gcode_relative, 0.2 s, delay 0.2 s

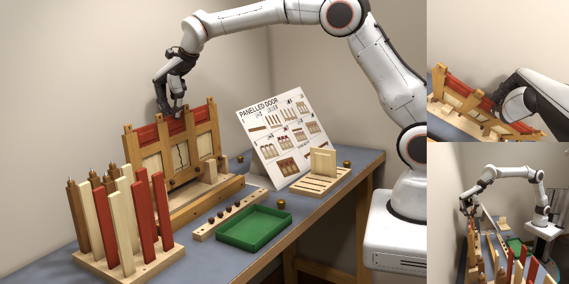R 789 -83 299, 0 0 -100, 96 -28 0, 3, tips 22 53 176, 34 76 179, 9 77 178, -14 58 82, -31 59 74. Base. Camera 99 1050 610, 42 -85 -30, -91 -41 -11

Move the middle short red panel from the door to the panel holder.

G91 G1 X-0.2 Y-0.4 Z30.6 A0.0 B0.0 C0.0 S0.0
